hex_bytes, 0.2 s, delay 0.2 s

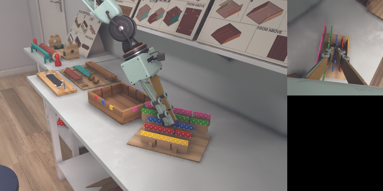R 84 490 899, 45 87 -20, -41 0 -91, 15. Camera 584, 0 41 91, 100 1 0

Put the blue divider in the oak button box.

8078007FD800800800FFA
